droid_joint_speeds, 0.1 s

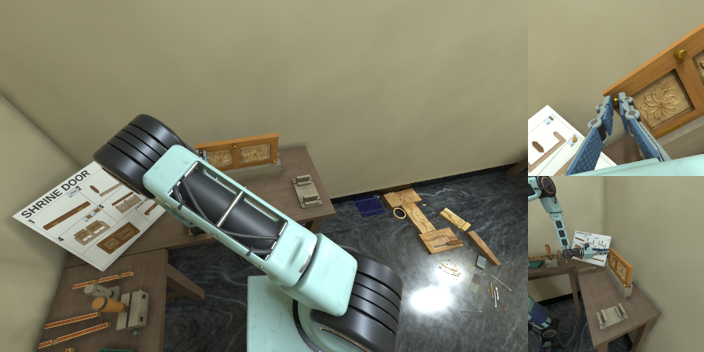R joints -61 64 -9 115 45 -80 -155, 537 352 204, 98 19 -7, 15 -93 -34, 12. Torso joints 426. Base. Camera -6 133 794, 60 -2 -80, -3 -100 0

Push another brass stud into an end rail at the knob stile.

[0.00, 0.00, 0.00, 0.00, 0.00, 0.00, 0.00, 0.81, 0.000, 0.000, 0.000, 0.00]
